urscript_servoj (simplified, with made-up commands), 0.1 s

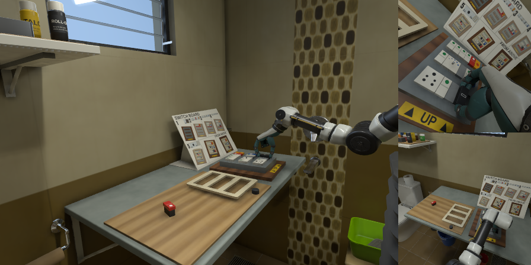R joints 37 24 71 27 -71 -11, 609 -409 68, 1 0 -100, 100 5 1, 39, tips 15 19 124, 23 73 125, 6 73 125, -10 42 56, -22 42 51. Torso joints 365. Base. Camera 203 656 393, 59 -79 -18, -80 -59 -4
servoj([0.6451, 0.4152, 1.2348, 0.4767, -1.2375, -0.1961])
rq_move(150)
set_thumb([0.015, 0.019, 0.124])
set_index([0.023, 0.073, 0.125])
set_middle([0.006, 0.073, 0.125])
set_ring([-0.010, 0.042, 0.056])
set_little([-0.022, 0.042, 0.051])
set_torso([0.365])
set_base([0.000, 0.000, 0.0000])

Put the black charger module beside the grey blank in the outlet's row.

servoj([0.6440, 0.4142, 1.2288, 0.4768, -1.2320, -0.1981])
rq_move(189)
set_thumb([0.017, 0.043, 0.118])
set_index([0.023, 0.059, 0.122])
set_middle([0.006, 0.062, 0.122])
set_ring([-0.011, 0.042, 0.056])
set_little([-0.021, 0.041, 0.051])
set_base([0.000, 0.000, -0.0006])
